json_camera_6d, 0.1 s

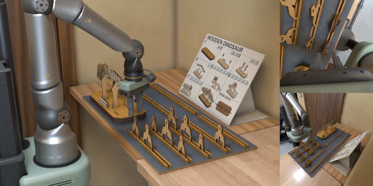R -16 64 1667, 3 94 35, -66 28 -70, 34. Base. Camera 750, -3 -94 -34
{"arm": {"position": [-0.016, 0.064, 1.667], "rotation": [0.752, 0.207, -0.626, -0.659, 0.283, -0.697], "gripper": 0.034}, "base": [0.000, 0.000, 0.000]}

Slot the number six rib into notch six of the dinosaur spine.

{"arm": {"position": [-0.016, 0.067, 1.668], "rotation": [0.728, 0.216, -0.650, -0.684, 0.276, -0.675], "gripper": 0.034}, "base": [0.000, 0.000, 0.000]}
